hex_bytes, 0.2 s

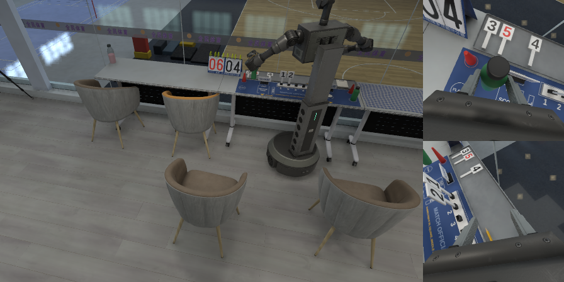R 1079 1308 2671, -60 71 36, 52 0 86, 72. L 444 1329 2610, 5 84 54, 100 0 -8, 55. Base. Camera 2269, 0 67 74, 100 0 0

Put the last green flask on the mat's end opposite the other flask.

80080080080080080058D6836438047B484F8709F4800800800
